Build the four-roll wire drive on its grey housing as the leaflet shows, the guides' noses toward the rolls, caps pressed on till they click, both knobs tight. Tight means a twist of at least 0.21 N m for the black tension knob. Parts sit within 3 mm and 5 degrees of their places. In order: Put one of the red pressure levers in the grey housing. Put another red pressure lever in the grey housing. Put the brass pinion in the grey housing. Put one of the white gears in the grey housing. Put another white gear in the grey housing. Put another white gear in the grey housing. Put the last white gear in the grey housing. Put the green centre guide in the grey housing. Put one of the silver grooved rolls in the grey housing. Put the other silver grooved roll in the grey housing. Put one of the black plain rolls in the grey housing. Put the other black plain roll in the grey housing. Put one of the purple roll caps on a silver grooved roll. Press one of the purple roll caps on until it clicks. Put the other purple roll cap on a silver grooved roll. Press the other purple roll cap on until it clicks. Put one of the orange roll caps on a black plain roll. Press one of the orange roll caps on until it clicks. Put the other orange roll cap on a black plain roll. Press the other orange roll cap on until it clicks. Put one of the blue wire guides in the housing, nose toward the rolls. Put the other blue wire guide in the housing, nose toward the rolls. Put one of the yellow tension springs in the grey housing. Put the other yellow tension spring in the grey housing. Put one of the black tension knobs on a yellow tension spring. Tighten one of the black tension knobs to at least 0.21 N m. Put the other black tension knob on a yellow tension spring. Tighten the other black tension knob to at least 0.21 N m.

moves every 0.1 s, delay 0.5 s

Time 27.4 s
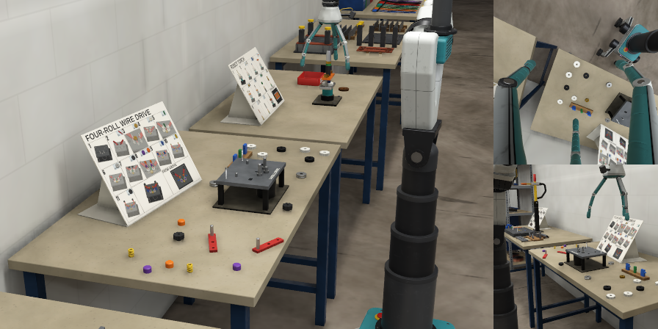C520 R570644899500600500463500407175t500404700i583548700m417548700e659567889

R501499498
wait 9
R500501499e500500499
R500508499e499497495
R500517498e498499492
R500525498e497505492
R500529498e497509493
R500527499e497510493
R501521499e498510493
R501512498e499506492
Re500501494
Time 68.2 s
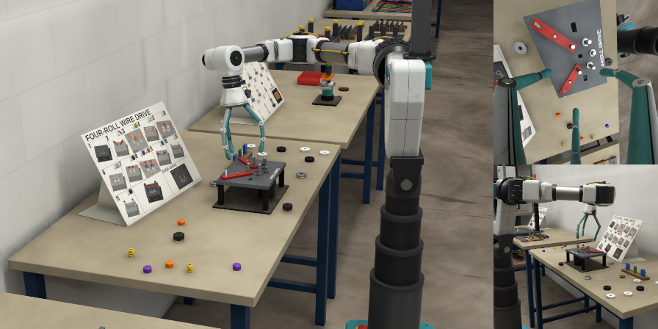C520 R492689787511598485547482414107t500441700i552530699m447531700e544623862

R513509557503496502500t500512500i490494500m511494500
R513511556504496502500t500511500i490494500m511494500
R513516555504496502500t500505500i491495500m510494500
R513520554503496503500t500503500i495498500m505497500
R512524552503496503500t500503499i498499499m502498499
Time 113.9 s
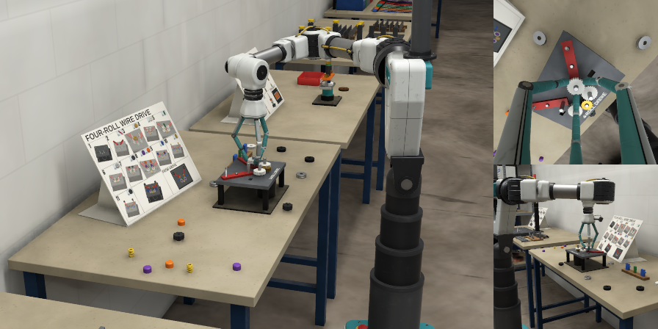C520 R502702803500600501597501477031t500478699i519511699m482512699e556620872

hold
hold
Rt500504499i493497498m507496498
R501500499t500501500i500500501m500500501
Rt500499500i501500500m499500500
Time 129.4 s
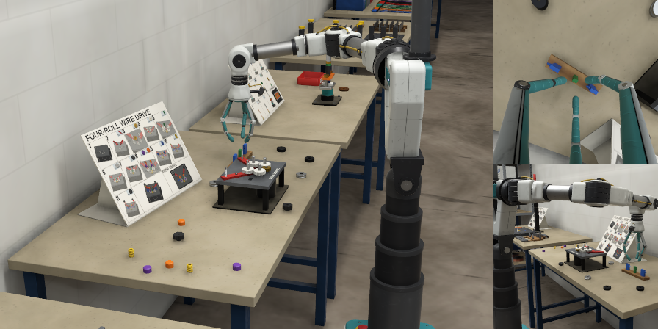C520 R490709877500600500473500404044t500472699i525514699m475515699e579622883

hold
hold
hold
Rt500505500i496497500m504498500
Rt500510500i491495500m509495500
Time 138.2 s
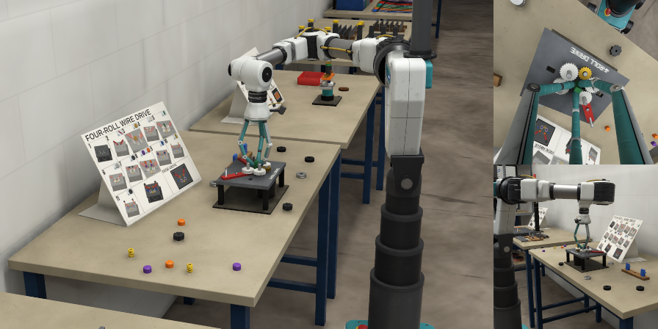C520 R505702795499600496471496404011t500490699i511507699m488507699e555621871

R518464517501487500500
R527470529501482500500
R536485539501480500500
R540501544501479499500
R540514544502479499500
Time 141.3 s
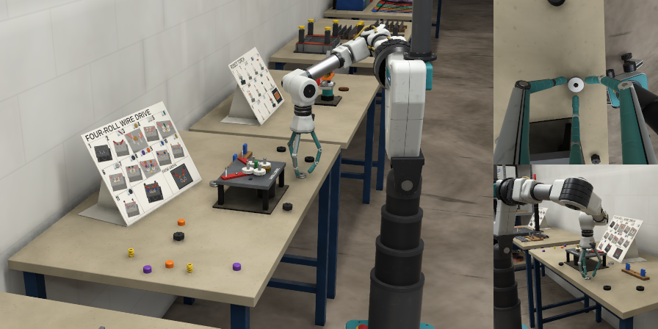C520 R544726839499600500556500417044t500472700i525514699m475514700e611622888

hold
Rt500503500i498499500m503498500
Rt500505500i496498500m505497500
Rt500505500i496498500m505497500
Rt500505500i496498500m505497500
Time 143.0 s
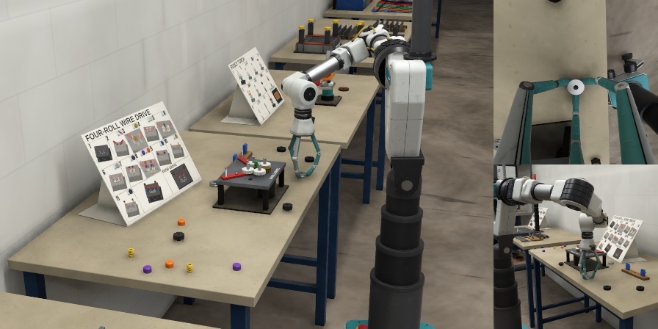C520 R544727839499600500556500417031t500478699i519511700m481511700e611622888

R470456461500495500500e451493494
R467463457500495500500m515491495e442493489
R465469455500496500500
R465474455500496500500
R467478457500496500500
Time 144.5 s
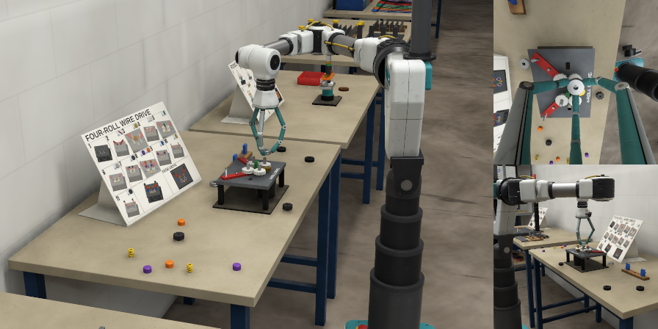C520 R512693800500600500569500427030t500479699i519511699m481511700e560617874

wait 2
R501499499
hold
R501500499
R501502499
R501504499
R501505499
R501505499
R501504499
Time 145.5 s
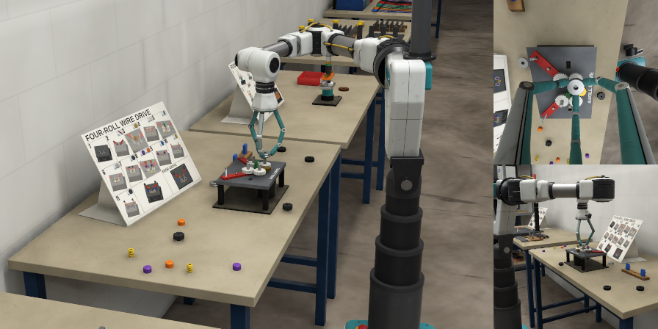C520 R511695800500600500569500427030t500479699i519511699m481511700e559618874

R501504499
R501504499
R501505499
R501505499
R501505499
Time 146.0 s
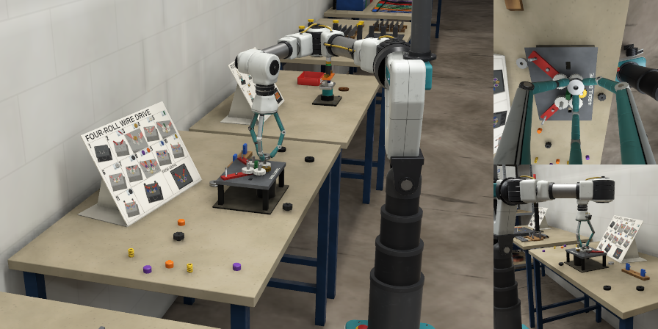C520 R511697800500600500569500427030t500479699i519511699m481511700e559619874

R501505499
R501504499
hold
R501500498
hold
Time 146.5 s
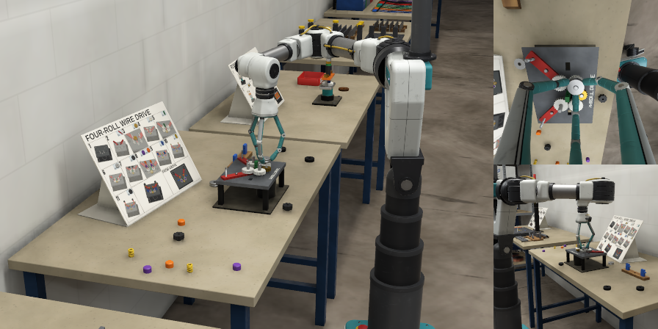C520 R511700800500600500569500427030t500479699i519511699m481511700e559620874

hold
R501500499t500505499i493496498m508495498
R501501499t500501500i499500500m500500501
R501500499t500499500i501501500m499501500e503497502
Rt500499500i501501500m499501500
R501499499t500498500i502501500m498501500
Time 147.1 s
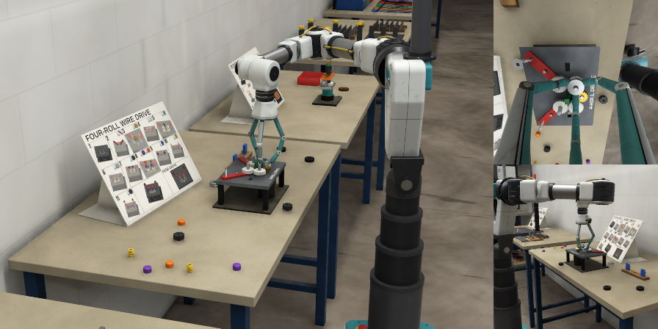C520 R511702800500600500569500427030t500479699i519511699m481511699e559621874

R501497499t500497500i502501500m498502500
R501491499t500494500i504502500m494504500
R501483499m494504500
R498470500500498500500t500498500m497502500
R493461502500497500500m501500500
R481456508500494500500
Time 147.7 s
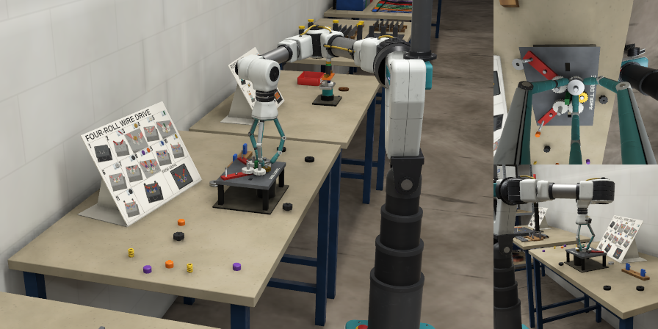C520 R511702800500600500569500427035t500476699i521513699m479511700e559620874

R468459515501492500500
R455471522501491500500
R446485525500491500500e488495492
R442497527500491500500e485498490
R442504528500491501500e483501488
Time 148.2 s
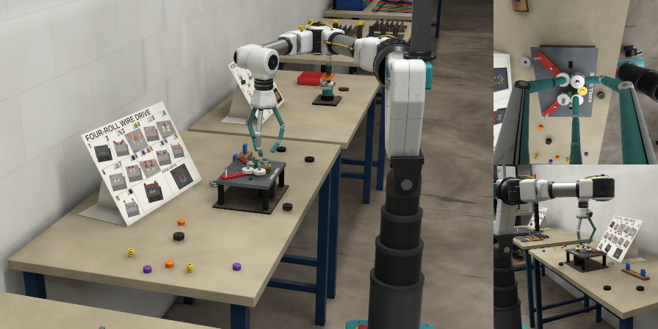C520 R510691801500600500570500429045t500471699i525515699m474515700e559617874

R448518525501491501500e482507487
R456534522501491501500
R467549517501491501500
R477557511501491502500
R488559505501491502500
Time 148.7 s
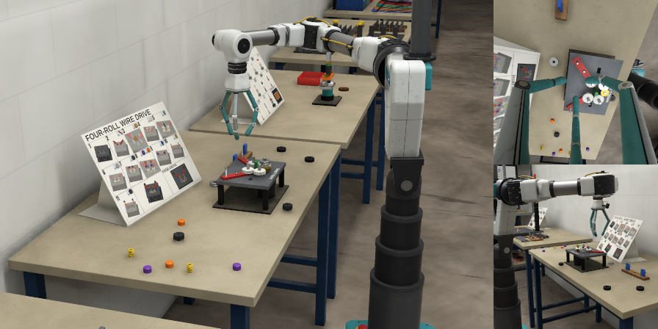C520 R487682811501600500580499439045t500471699i525515699m475515700e554613871

R496557502500492502500
R500550500500495501500
R501542499
R501531499
R501523499
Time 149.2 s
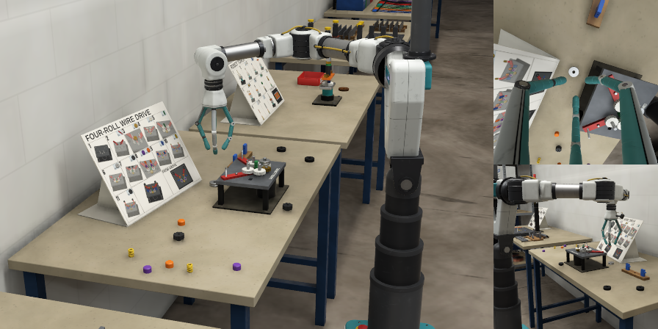C520 R470701820501600500587499451044t500471699i525515699m475515700e547619865

R501514499
R501508499
R501504499
hold
hold
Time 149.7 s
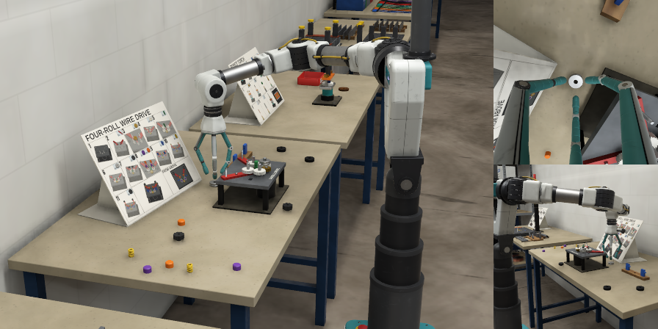C520 R469721821500600500590500457044t500471699i525515699m475515700e545629863

hold
R501501499
R501504499
R501507498
R501508498
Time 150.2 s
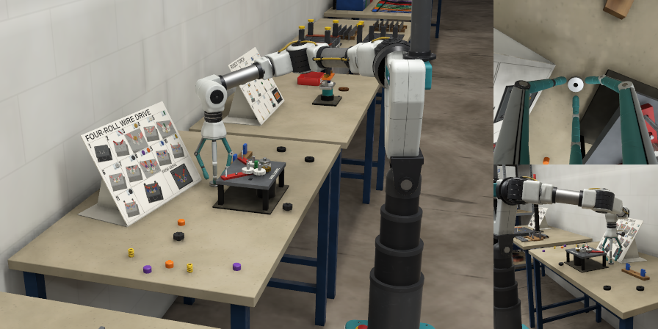C520 R469725821500600500590500457044t500471699i525515699m475515700e545631863

R501506499
R501504499
hold
hold
hold
Rt500502500i498498500m503498500
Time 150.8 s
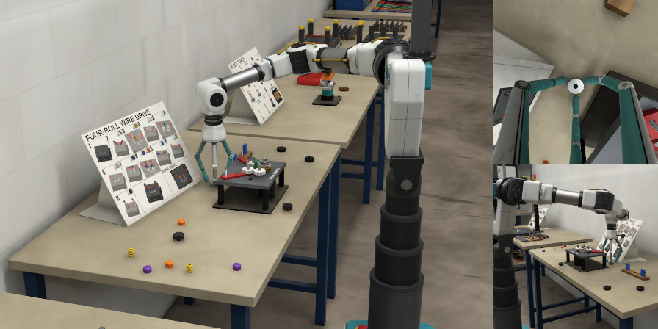C520 R469728820500600500590500456044t500471699i525515699m475515700e545632862

Rt500505500i496497500m505497500
Rm505497500
Rt500505500i496498500m505497500
Rt500505500i496498500m505497500
Rt500499500i496498500m501500499
Rt500503499i495497499m506496498
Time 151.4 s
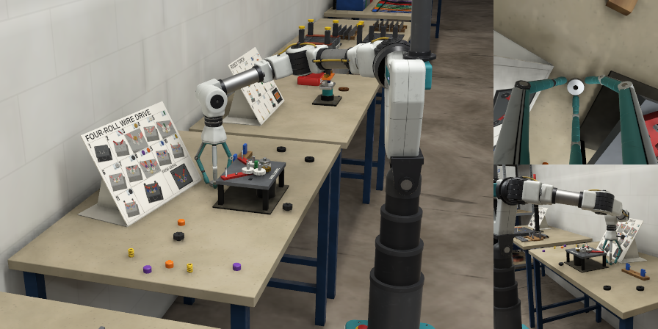C520 R469729820500600500590500456041t500473699i523514699m477513700e545632862

Rt500508498i491495497m511493496
R501498499t500509498
R501492499i491495497e500494501
R501483499
R501469499t500507498
R502458498
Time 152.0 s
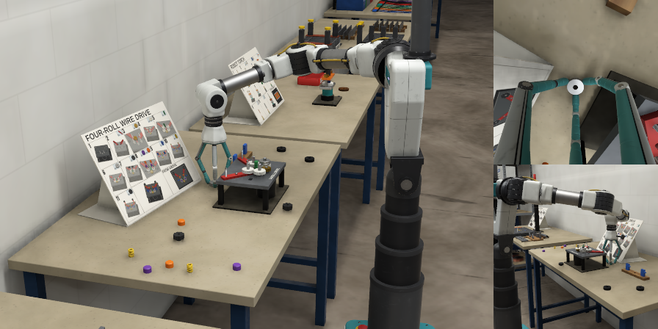C520 R469729820500600500590500456032t500477699i519511700m481511700e545632862

R503446497500502500500t500508497i489494496m512493496
R507439494500504500500t500509497i488493496m513492496
R516441484500506500500t500510497i487493495m514491495
R528448474500507500500
R538461464500508499500
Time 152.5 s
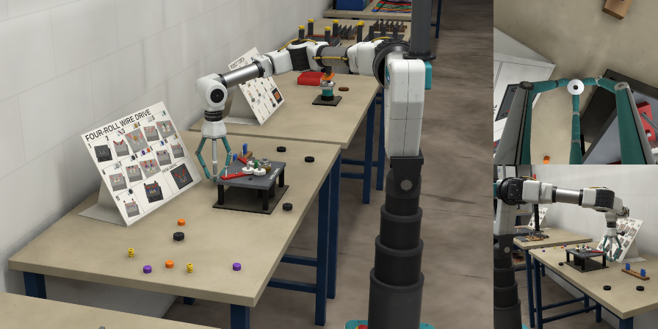C520 R469722820500600500590500457031t500478699i519511700m481511700e545629863

R544470459500508499500
R547478456500508499500e503490502
R548483456500508499500
R546489457500508499500
R543495459500507499500
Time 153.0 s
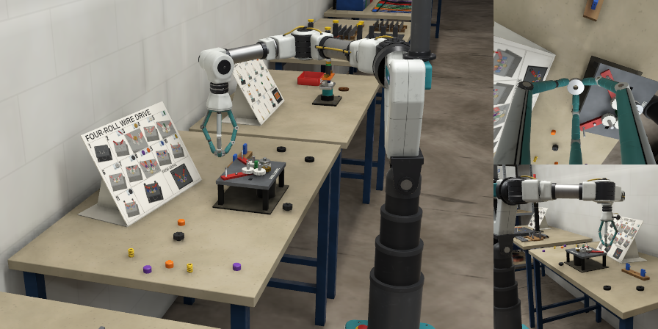C520 R476698814499600500586501450030t500478699i519511699m481511699e548620866

R537500465500506499500
R531504471500505499500
R522508480
R513512488
R506511495
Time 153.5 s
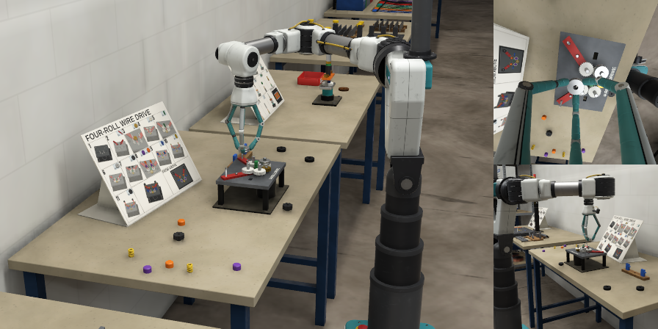C520 R496690795499600501579501439030t500478699i519511699m481511699e549615867

R502508498499500500500
R501504499
hold
hold
hold
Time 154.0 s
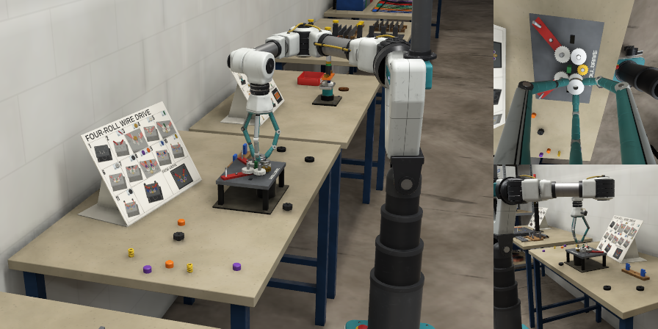C520 R507693785500600501576501435030t500478699i519511699m481511699e546617864

hold
R500499498
R500500498
R500502498
R501503499
R501504499
R501504499
R501505499
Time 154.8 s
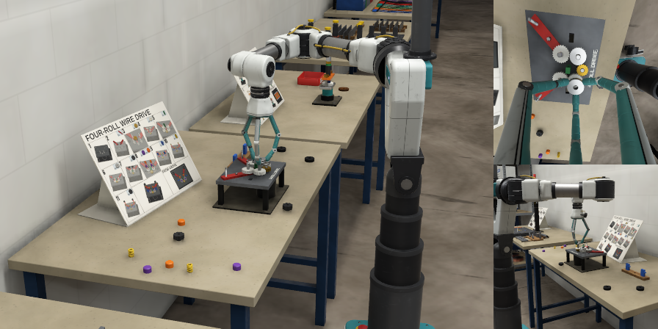C520 R507695785500600500576500435030t500478699i519511699m481511699e546618864

R501505499
R500505499
R500504499
R501504498
R501505498
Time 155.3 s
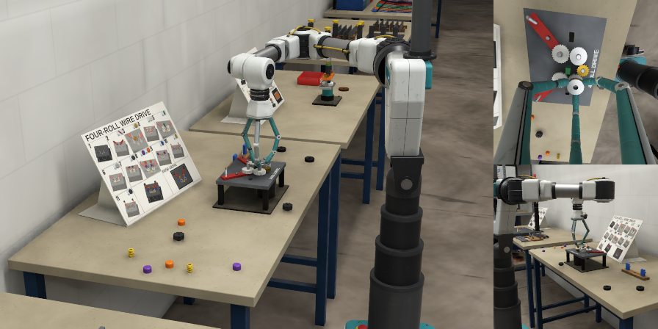C520 R507697785500600500576500435030t500478699i519511699m481511699e546619864

R501505499
R501505499
R501503499e502499502
hold
hold
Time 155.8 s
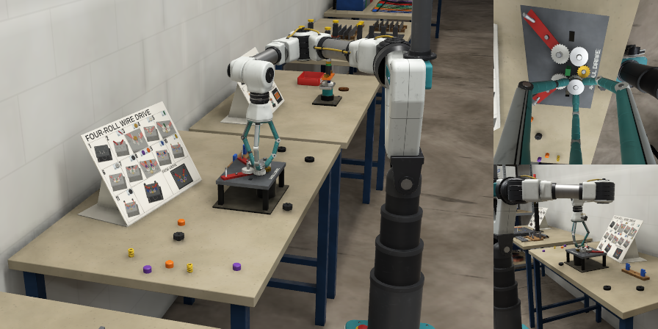C520 R507700785500600500576500435030t500478699i519511699m481511699e546620864

hold
R501501499t500507498i490494497m510493497
Rt500502499i497498499m504498499
Rt500499500i501500500m499500500
Rt500499500i501501500m499501500
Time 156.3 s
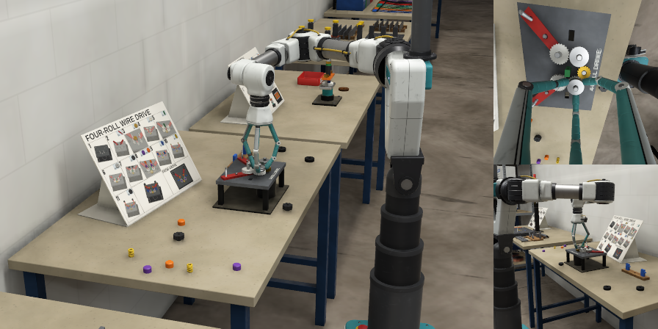C520 R507702785500600500576500435030t500478699i519511699m482511699e546621864

R501500499t500498500i501501500m498501500
R501498499t500497500i502501500m498501500
R501491499t500495500i503502500m497502500
R501483499
R502471500t500499500i502501500m497502500
R504462504501501500500t500500501m498501500
R509457515500502500500
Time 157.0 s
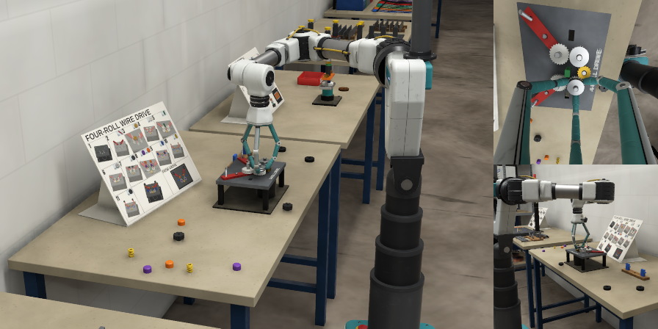C520 R507702785500600500576500435035t500476698i521512699m479512700e546620864

R516459528500503500500
R523471541500504500500t500499500i501501500
R526486549500504500500
R528500554501504499500
R528507554501504499500
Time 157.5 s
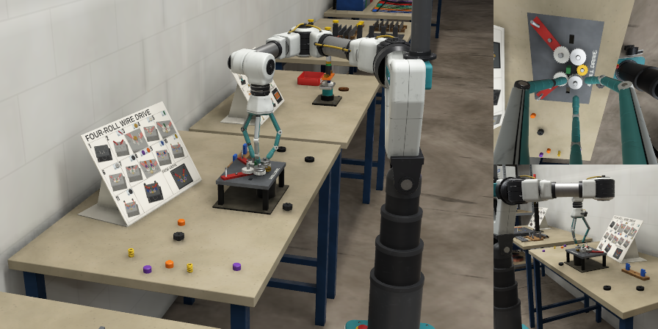C520 R508692786500600500575501434043t500472699i524514699m475515700e547617865

R528511553501504500500
R528514553500504500500
R528517552500504500500
R528519552501504499500
R527519552501504500500
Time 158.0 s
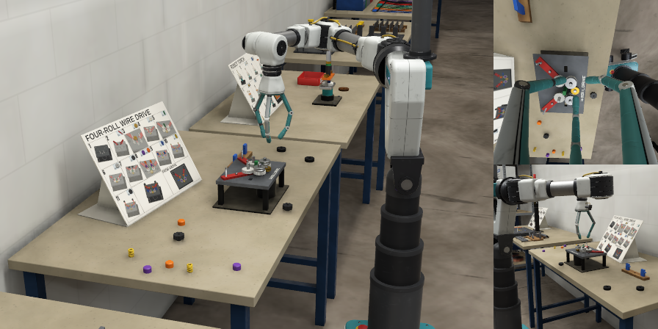C520 R518683807499600500571500430045t500471699i525515699m475515700e566614878

R526520551501504500500
R527520552501504500500
R527520551500503500500
R527519552500503500500
R527520552501504500500
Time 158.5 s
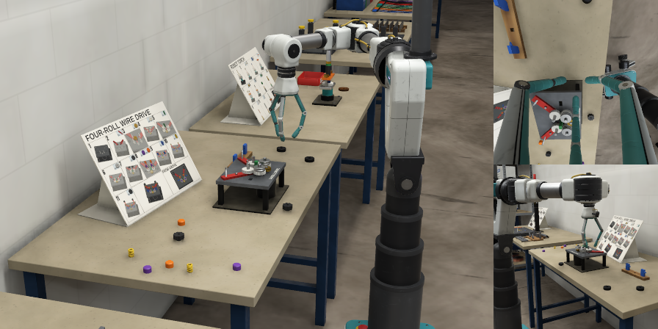C520 R530691831500600500567500426045t500471699i525515699m475515700e596618887

R527521551501504500500e545505492
R526523550501504500500e540507491
R523527544500504500500e531506492
R520531537500504500500e520501494
R515533526e510500497
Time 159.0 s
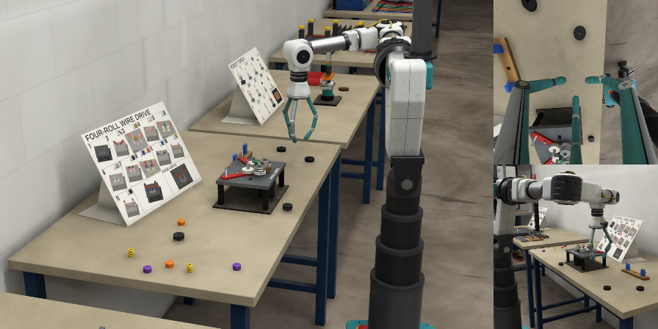C520 R542701855500600500563500422045t500471699i525515699m475515700e622618887

R509531517501502500500
R505526509
R503521503
R501513500
R501508499
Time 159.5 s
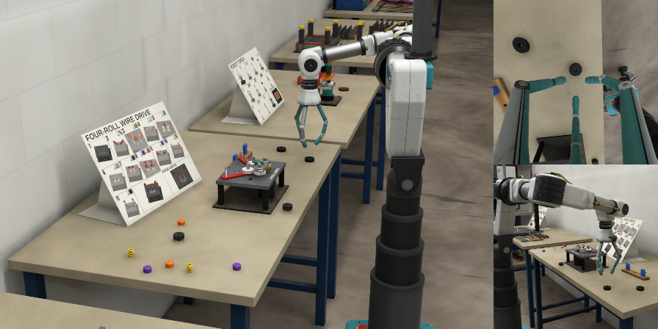C520 R552713876500600499558499418045t500471699i525515699m475515700e638619883

hold
R501501499
hold
hold
hold
